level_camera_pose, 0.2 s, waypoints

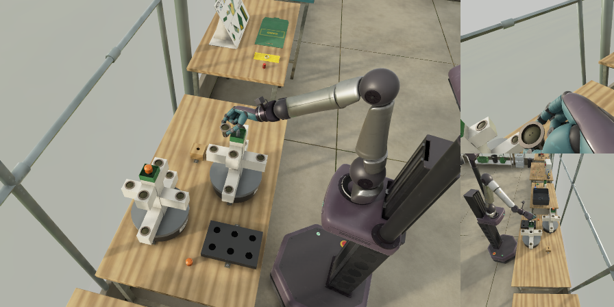R 3 908 860, -68 62 -39, -50 0 87, 16, tips 15 24 125, 15 67 125, 7 44 68, -10 41 60, -21 40 55. Base. Camera 1359, 2 78 63, 100 -2 0
R501727465432562461450500587016t500500500i500500500m500500500r500500500l500500500 B500500500

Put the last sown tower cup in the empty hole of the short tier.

R508724482427561471463500593001t500506499i501495499l501499501
